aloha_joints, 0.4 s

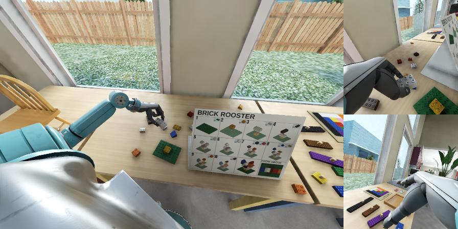R joints 32 3 15 117 -11 -65 36, 615 -383 274, 70 2 -71, 52 -69 50, 96, tips 15 -12 123, 21 106 124, 4 106 125. L joints -5 47 18 119 72 -64 20, 431 323 133, -1 -53 -85, -100 0 1, 15, tips 16 -25 124, 16 -66 125, 7 -45 63. Torso joints 251. Base. Head 36 46. Camera 156 47 584, 56 41 -72, 59 -81 0
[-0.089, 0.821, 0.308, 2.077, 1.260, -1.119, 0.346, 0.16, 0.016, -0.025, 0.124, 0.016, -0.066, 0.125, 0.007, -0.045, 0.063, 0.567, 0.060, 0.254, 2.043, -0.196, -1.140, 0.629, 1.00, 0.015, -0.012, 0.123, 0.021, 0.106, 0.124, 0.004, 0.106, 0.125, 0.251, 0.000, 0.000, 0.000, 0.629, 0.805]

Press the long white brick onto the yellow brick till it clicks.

[-0.264, 0.588, 0.220, 2.318, 0.835, -1.064, 0.590, 0.00, 0.018, -0.044, 0.119, 0.018, -0.048, 0.120, 0.007, -0.045, 0.063, 0.566, 0.059, 0.253, 2.042, -0.197, -1.138, 0.630, 1.00, 0.015, -0.012, 0.123, 0.021, 0.106, 0.124, 0.004, 0.106, 0.125, 0.251, 0.000, 0.000, 0.000, 0.629, 0.805]
